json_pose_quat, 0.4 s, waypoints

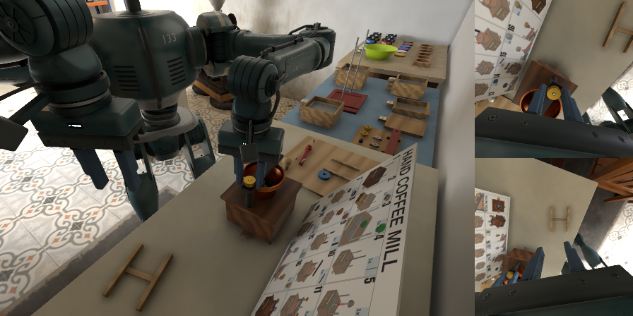R 496 -118 273, 0 -1 -100, -50 -86 1, 40. L 489 107 175, -1 0 -100, -68 -73 1, 31. Base. Camera 804 -62 512, -72 32 -62, 42 91 -2
{"right": {"position": [0.496, -0.118, 0.273], "rotation": [0.004, 0.965, -0.260, -0.001], "gripper": 0.040}, "left": {"position": [0.489, 0.107, 0.175], "rotation": [0.002, 0.931, -0.365, -0.006], "gripper": 0.031}, "base": [0.000, 0.000, 0.000]}

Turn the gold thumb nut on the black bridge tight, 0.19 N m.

{"left": {"rotation": [-0.002, 1.000, -0.011, -0.005]}, "base": [0.000, 0.000, -0.001]}
